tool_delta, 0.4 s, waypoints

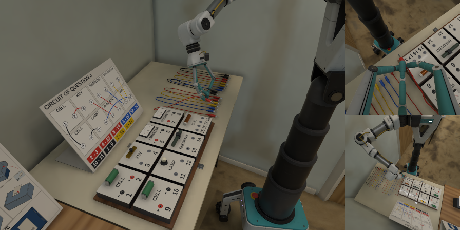R 151 574 894, 28 87 -40, -96 28 -7, 13, tips 0 -1 197, 13 10 197, 18 -10 179. Base. Camera 711, 0 60 80, 100 0 0

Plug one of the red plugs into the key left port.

R602576488462476479487t500509496i487489495m500500500 B500500500
